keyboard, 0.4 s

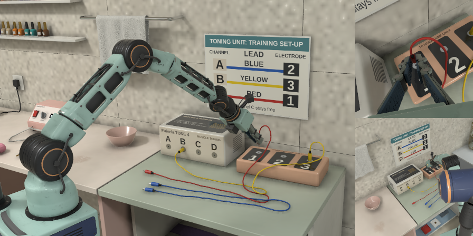R 256 610 1552, 52 71 48, 67 0 -74, 11. Camera 728, -2 31 95, 100 6 0

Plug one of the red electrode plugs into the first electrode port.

> f2 w1 x11
